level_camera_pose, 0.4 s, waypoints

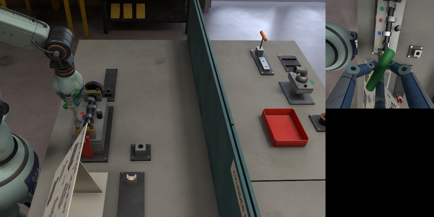R -281 719 787, -3 99 11, 93 7 -36, 3, tips 0 -12 146, 9 6 146, -5 4 146. Base. Camera 977, 2 68 73, 100 -3 0
R430680447497599511593507464003t500500500i500500500m500500500 B500500500

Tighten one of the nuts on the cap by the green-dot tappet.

R430675452492599509600507504000t501514493i489487492m503494498
